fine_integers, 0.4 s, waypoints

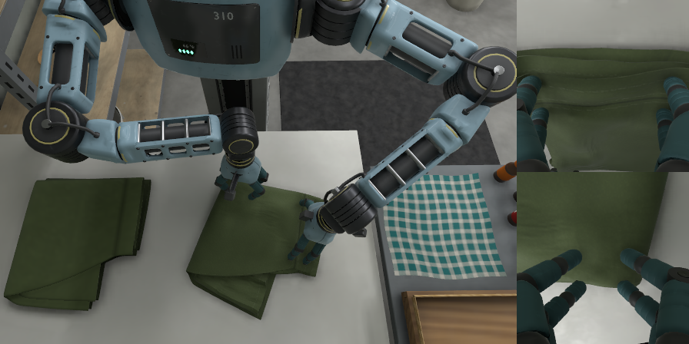R 314 77 54, 10 -1 -100, -14 -99 0, 35, tips 18 -27 130, 19 24 130, -19 23 130, -19 -26 130. L 398 234 24, -4 -24 -97, 99 -15 0, 112, tips 19 66 131, 19 -66 131, -19 -66 131, -19 66 131. Base. Camera 598 148 790, -41 -5 -91, -10 99 0
31409,7659,5444,31262,-2189,1551,3526,1816,-2721,12975,1857,2425,12982,-1857,2302,12969,-1857,-2560,12976,39771,23423,2393,22489,19368,-2857,11170,1858,6605,13116,1857,-6636,13052,-1857,-6637,13104,-1857,6634,13140,0,0,0

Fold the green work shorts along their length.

34340,5543,7661,31245,-2174,1539,4570,1816,-3115,13058,1857,3153,13087,-1857,3151,13030,-1857,-3080,13078,39796,23433,2274,22484,19388,-2890,11170,1864,6597,13136,1857,-6534,13144,-1857,-6570,13069,-1857,6625,13147,13,-4,0
